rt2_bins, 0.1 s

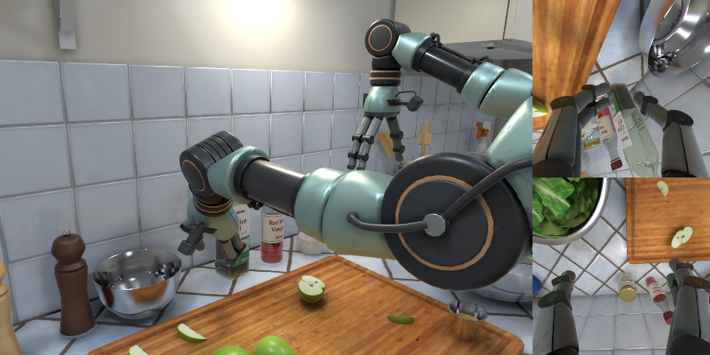R 629 -101 260, 0 0 -100, 0 100 0, 126, tips 0 -75 146, 12 74 147, -12 74 147. L 728 245 115, 52 -27 -81, 81 46 36, 32, tips 0 25 146, 12 -24 147, -12 -24 147. Camera 173 573 410, 75 -61 -24, -63 -78 1

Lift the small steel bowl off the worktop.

0 128 128 128 128 128 128 0 128 128 128 128 128 128 128 128 128 130 132 128 126 127 130 191 128 128 128 128 128 128 128 128 128
